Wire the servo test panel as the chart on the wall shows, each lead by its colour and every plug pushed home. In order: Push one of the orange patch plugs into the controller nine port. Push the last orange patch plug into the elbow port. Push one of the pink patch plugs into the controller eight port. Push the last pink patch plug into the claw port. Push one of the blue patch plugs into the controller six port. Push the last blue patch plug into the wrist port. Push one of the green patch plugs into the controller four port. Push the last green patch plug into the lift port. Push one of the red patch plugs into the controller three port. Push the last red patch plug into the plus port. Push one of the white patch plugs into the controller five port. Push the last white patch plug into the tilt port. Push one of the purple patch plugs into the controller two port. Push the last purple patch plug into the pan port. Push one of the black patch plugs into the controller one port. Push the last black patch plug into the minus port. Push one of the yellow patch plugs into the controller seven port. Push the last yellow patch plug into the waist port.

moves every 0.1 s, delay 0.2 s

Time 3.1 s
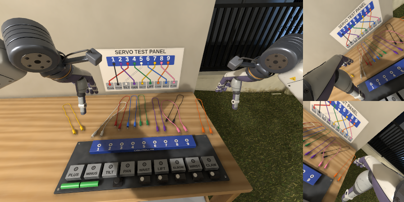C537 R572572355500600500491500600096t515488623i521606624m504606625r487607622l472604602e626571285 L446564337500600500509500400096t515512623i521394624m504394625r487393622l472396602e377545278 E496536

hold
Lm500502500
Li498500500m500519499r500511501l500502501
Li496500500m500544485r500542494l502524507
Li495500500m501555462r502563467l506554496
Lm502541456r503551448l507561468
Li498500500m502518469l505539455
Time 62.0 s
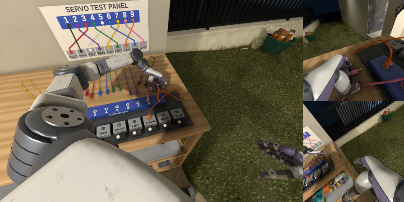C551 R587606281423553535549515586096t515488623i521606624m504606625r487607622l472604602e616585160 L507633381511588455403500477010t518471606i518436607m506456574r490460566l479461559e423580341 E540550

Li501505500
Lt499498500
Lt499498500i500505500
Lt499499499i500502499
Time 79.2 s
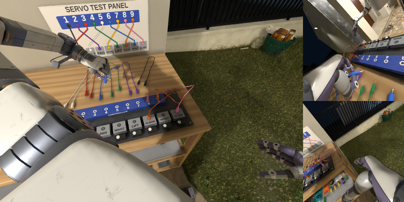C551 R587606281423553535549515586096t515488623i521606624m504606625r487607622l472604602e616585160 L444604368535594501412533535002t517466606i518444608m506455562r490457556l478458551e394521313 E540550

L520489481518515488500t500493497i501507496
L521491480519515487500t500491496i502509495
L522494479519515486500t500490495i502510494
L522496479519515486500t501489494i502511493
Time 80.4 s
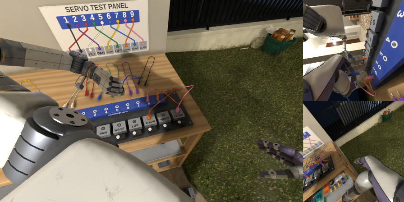C551 R587606281423553535549515586096t515488623i521606624m504606625r487607622l472604602e616585160 L470603347585547523469509595001t516466606i523444608m506455562r490457556l478458551e387532308 E540550

L501522500
L500514500
L499508500
hold
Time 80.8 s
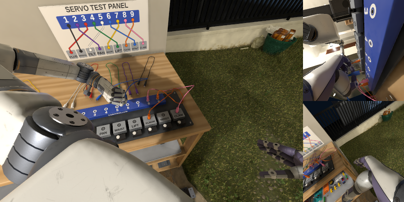C551 R587606281423553535549515586096t515488623i521606624m504606625r487607622l472604602e616585160 L471613346587543522473505596001t517466606i519444608m506455562r490457556l478458551e388537312 E540550

L500501500
hold
hold
hold
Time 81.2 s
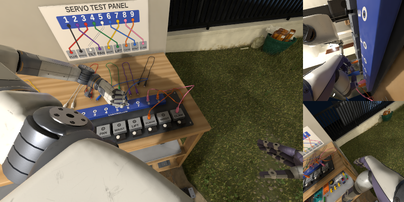C551 R587606281423553535549515586096t515488623i521606624m504606625r487607622l472604602e616585160 L471615346587544522473505596001t517466606i519444608m506455562r490457556l478458551e389537313 E540550

L501501498500500499500
L502501497
L502501498500500499500
L501501500500500499500
L501501500
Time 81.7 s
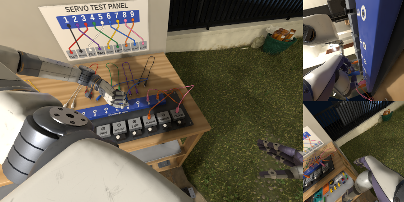C551 R587606281423553535549515586096t515488623i521606624m504606625r487607622l472604602e616585160 L472615346588543522473505596002t517466606i519444608m506455562r490457556l478458551e389538313 E540550

hold
hold
hold
L500502500
L500505501
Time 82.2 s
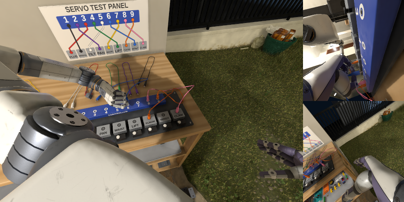C551 R587606281423553535549515586096t515488623i521606624m504606625r487607622l472604602e616585160 L472615346588542522473505596002t517466606i519444608m506455562r490457556l478458551e389538313 E540550

L500506501
L500506500
L499503501
L498502502
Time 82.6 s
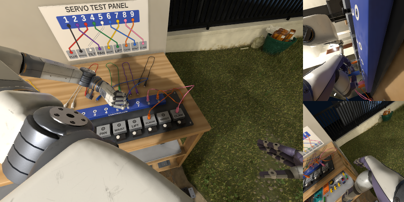C551 R587606281423553535549515586096t515488623i521606624m504606625r487607622l472604602e616585160 L472617346588542522473505596001t517466606i519444608m506455562r490457556l478458551e389539314 E540550

L497502502t502492496i501508496
Lt502491495i501509495
Lt502489495i501510494
Lt502488494i502511493
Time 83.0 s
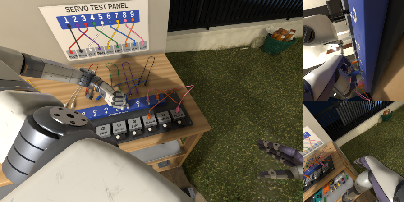C551 R587606281423553535549515586096t515488623i521606624m504606625r487607622l472604602e616585160 L471617346588542522473505596001t517466606i519444608m506455562r490457556l478458551e389539314 E540550

Lt503487493i503512492
Lt503486493i503513492
L500502501t502484491i503515490
L499503502t503482490i504516489
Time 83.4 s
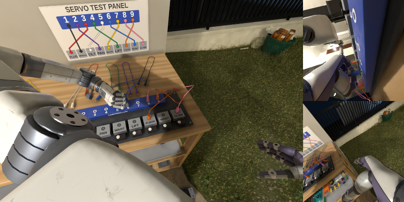C551 R587606281423553535549515586096t515488623i521606624m504606625r487607622l472604602e616585160 L471617346588542522473505596001t517466606i519444607m506455562r490457556l478458551e389539314 E540550

L499505503
L499507503i504517489
L499508502
L499508502501500500500
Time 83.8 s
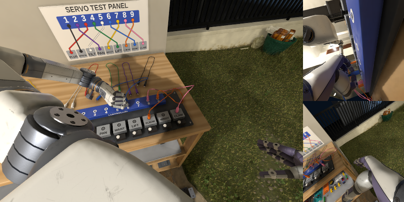C551 R587606281423553535549515586096t515488623i521606624m504606625r487607622l472604602e616585160 L471619347588542522473505596000t517465606i519444608m506455562r490457556l478458551e389540315 E540550

L499508502
L499509502
L498510503
L499507503
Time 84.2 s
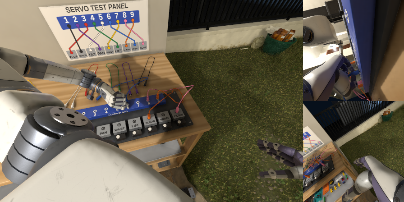C551 R587606281423553535549515586096t515488623i521606624m504606625r487607622l472604602e616585161 L471620347588542522473505596000t516465606i518443608m506455562r490457556l478458551e390541316 E540550

L498507502
hold
hold
L499503502
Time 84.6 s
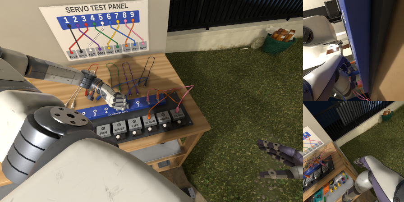C551 R587606281423553535549515586096t515488623i521606624m504606625r487607622l472604602e616585161 L471620347588541522473505596000t516464605i518443608m506455562r490457556l478458551e390542316 E540550

L499500501
hold
hold
hold
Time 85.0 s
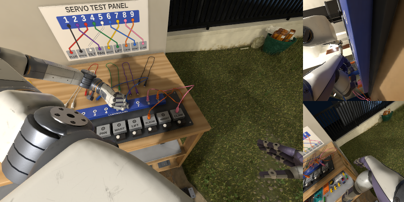C551 R587606281423553535549515586096t515488623i521606624m504606625r487607622l472604602e616585160 L471620347588542522473505596000t517465606i518443608m506455562r490457556l478458551e389541316 E540550

Lt502487493i503513492
L499501501t501495498i501505498
Lt500501500i500499500
Lt500503500i500497500
L500501501t500505500i499496500
Lt500508501i499493499m500501505r500502504l500501504
Lt501503500i499493499m500501506r500501503l500501503
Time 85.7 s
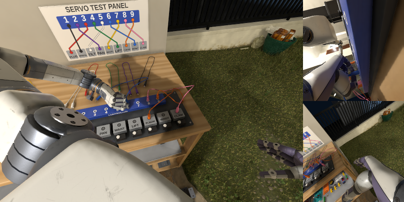C551 R587606281423553535549515586096t515488623i521606624m504606625r487607622l472604602e616585160 L471620347588542523473505596004t516467606i518440608m506455562r490457556l478458551e390541315 E540550

Li500497500m500499507r500502506l501502506
L499499500m500500506l500501503
L495497499m500500505r500500504l500500503
L492494498m500501504r500500502l500500502
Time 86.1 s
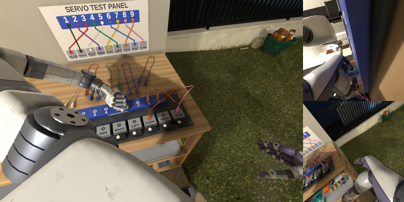C551 R587606281423553535549515586096t515488623i521606624m504606625r487607622l472604602e616585160 L471620347588542523473505596011t517471606i517434608m506456569r490459561l478460556e390541315 E540550

L493486498r500500502
L497476500499499501500r500500502
L496463502495495503500r500500502l501500501
L491455505490491505500r500501501
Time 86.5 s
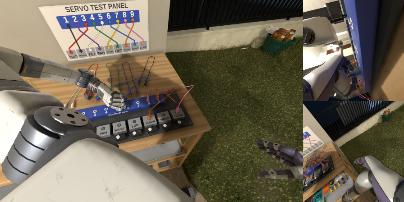C551 R587606281423553535549515586096t515488623i521606624m504606625r487607622l472604602e616585160 L468616346588542523473505596010t517471606i518435608m506457574r490459564l478461558e388537312 E540550

L479458511486487507500r500501501
L467467518484484509500
L461480522482482510500
L461492522481481511500
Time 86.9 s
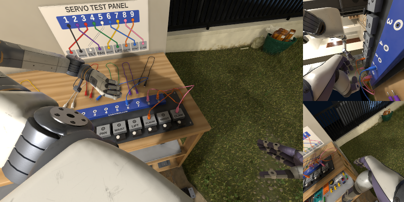C551 R587606281423553535549515586096t515488623i521606624m504606625r487607622l472604602e616585160 L459598351578556529455518587010t517471606i518435608m506457574r490460566l479461559e387524303 E540550

L464499520481481511500
L467500519482482511500
L470500517482482510500
L471500517482481511500
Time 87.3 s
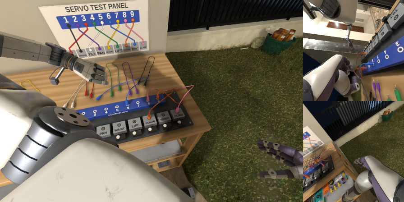C551 R587606281423553535549515586096t515488623i521606624m504606625r487607622l472604602e616585160 L445596358562572530433530568010t517471606i518435608m506457574r490460566l479461559e390517302 E540550

L472500516482481511500
L474500515482481511500
L476501514482482511500
L477502514482482511500
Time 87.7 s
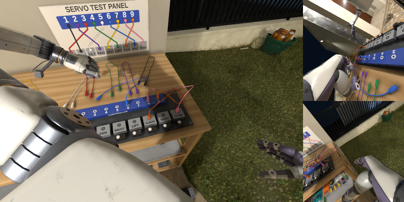C551 R587606281423553535549515586096t515488623i521606624m504606625r487607622l472604602e616585160 L432597365543587522414533538010t517471606i518435608m506457574r490460566l479461559e394513304 E540550

L477504513481481511500
L478506512481481511500
L480509512482481511500
L483512510482482511500
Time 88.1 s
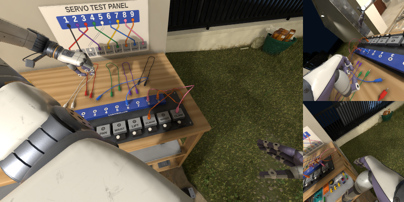C551 R587606281423553535549515586096t515488623i521606624m504606625r487607622l472604602e616585160 L420599370523597503403523501010t517471606i518435608m506457574r490460566l479461559e399510310 E540550

L487515508483483511500
L491517505485485510500
L496517503489489507500
L499516501494493504500
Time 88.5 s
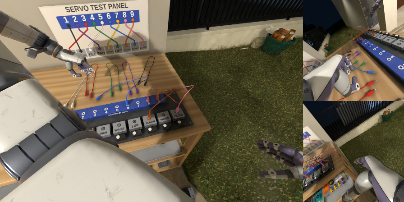C551 R587606281423553535549515586096t515488623i521606624m504606625r487607622l472604602e616585160 L414604372512598484403507475010t517471606i518435608m506457574r490460566l479461559e404511317 E540550

L499510500
hold
L500500500500500500500
hold
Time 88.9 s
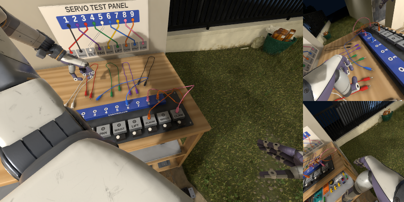C551 R587606281423553535549515586096t515488623i521606624m504606625r487607622l472604602e616585160 L413609372509597477406500467010t517471606i518435608m506457574r490460566l479461559e404513320 E540550

hold
L500490500
L501481500500501500500
L501480500500508500500
L503485501500516500500
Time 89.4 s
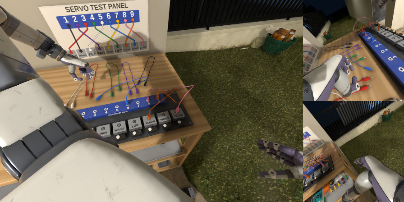C551 R587606281423553535549515586096t515488623i521606624m504606625r487607622l472604602e616585160 L413605373508597477406500467010t517471606i518435608m506457574r490460566l479461559e405511319 E540550

L505487504500522500500
L508488506500525500500
L513491508499526500500
L517498511499526500500
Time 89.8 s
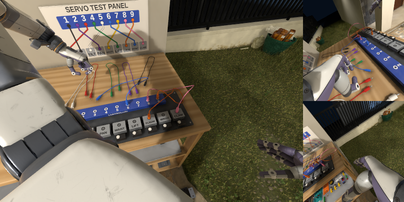C551 R587606281423553535549515586096t515488623i521606624m504606625r487607622l472604602e616585160 L415599374502597476400500495010t517471606i518435608m506457574r490460566l479461559e407512322 E540550

L517511511500525500500
L513522508500521500500
L507526504500515500500
L502523502500508500500
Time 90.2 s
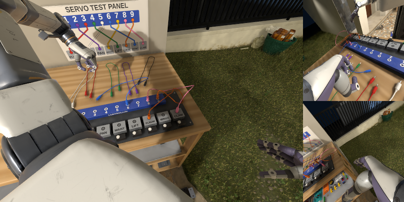C551 R587606281423553535549515586096t515488623i521606624m504606625r487607622l472604602e616585160 L420601378494597476404500527010t517471606i518435608m506457574r490460566l479461559e411520330 E540550

L500514500
hold
hold
hold
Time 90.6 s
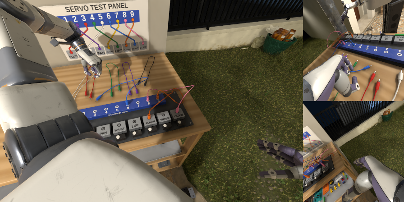C551 R587606281423553535549515586096t515488623i521606624m504606625r487607622l472604602e616585160 L422609378491597477407500537010t517471606i518435608m506457574r490460566l479461559e411525333 E540550

L497505488497502502500
L494512476493504504500
L498526469489506505500
L504537470487507506500
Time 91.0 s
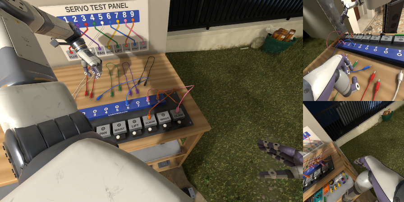C551 R587606281423553535549515586096t515488623i521606624m504606625r487607622l472604602e616585160 L421611375489596474408500538010t517471606i518435608m506457574r490460566l479461559e411524332 E540550

L510541477489506505500
L513537486492504504500
L515527491
L514518492
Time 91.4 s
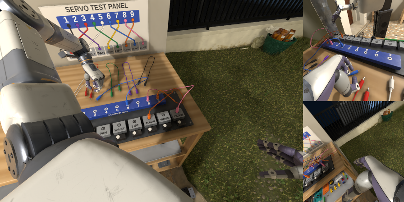C551 R587606281423553535549515586096t515488623i521606624m504606625r487607622l472604602e616585160 L424627363479589460412500547010t517471606i518435608m506457574r490460566l479461559e414532337 E540550

L514510493
L512506494
L508504497
L503505499
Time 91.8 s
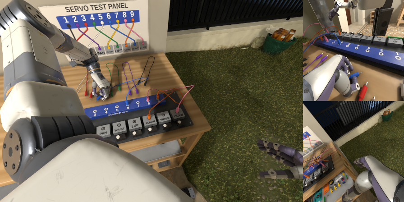C551 R587606281423553535549515586096t515488623i521606624m504606625r487607622l472604602e616585160 L429632360478588459412500547010t517471606i518435608m506457574r490460566l479461559e416534339 E540550

L498504501
L495504503
hold
Li499501500
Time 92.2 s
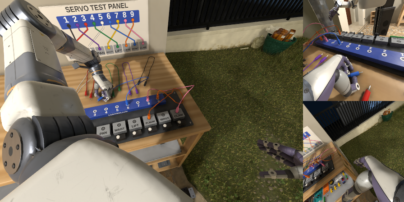C551 R587606281423553535549515586096t515488623i521606624m504606625r487607622l472604602e616585160 L430633360478589459412500547010t518470606i518435608m506457574r490460566l479461559e415535340 E540550

L497503501t499501501
Lt499502501
hold
Lt500498502i500503501
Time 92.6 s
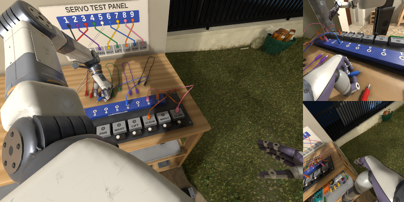C551 R587606281423553535549515586096t515488623i521606624m504606625r487607622l472604602e616585160 L429633361479589459412500547009t518470606i517435607m506457574r490460566l479461559e415535340 E540550

Lt500497501i501504501
Li501505501
Lt499497500i500505500
Li500505500
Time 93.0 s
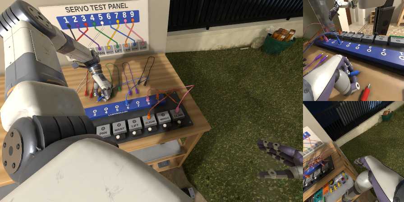C551 R587606281423553535549515586096t515488623i521606624m504606625r487607622l472604602e616585160 L429633361478589459412500547007t518469606i518437608m506457574r490460566l479461559e415535340 E540550

Lt499498500i500505500
Lt499502500i500500501
Lt500497498i501503498m500500499r500500499
Lt500492496i501507496m500500497r500500497l500500498
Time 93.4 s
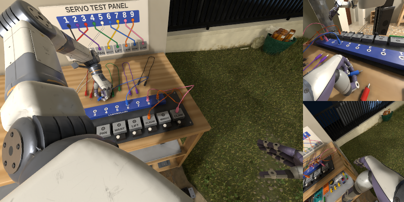C551 R587606281423553535549515586096t515488623i521606624m504606625r487607622l472604602e616585160 L429633361478589459412500547003t518467606i518442608m506457574r490460566l479461559e415535340 E540550

Lt501487494i502511494
Lt501487494i502512494m500500497r500500497l501500497
L499499500m500500497r500500497
L499494500i502512494m500500497l501499498
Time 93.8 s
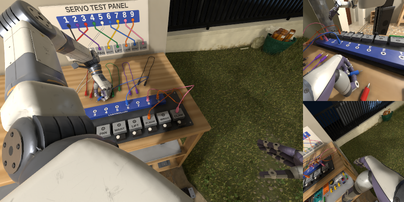C551 R587606281423553535549515586096t515488623i521606624m504606625r487607622l472604602e616585160 L429633361478589459412500547001t518465605i519443606m507456571r490460563l479461557e415535340 E540550

L499485499t501488494i501511494m500500497r500500497l500500498
L501476499501501499500t500493496i500508496m500500497l500500498
L505467498503502496500t500495498i500505498m500500497r500499497l500500498e497472489
L510460496505503493500m500500497r500499497l500499498e497464484
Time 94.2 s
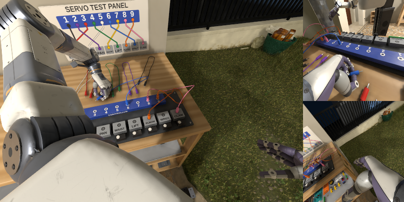C551 R587606281423553535549515586096t515488623i521606624m504606625r487607622l472604602e616585160 L429629360478589459412500547000t518465606i519443607m507456568r490460560l479460555e415531337 E540550

L516458493507504492500m500500497l500499498
L521460491507504492500t501494496i501507496m500499498r499499498
L521465491506504493500t501495497i501505497l500499499
L518473492504503494500m500499499r500499499l500499499
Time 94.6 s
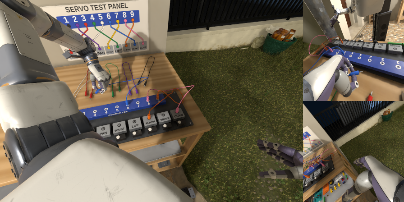C551 R587606281423553535549515586096t515488623i521606624m504606625r487607622l472604602e616585160 L434614359485594468414504552001t518466606i519443608m507456564r490459557l479459552e413516330 E540550

L511485496502502496500r500498499
L504495499
L501500500t500495498
hold
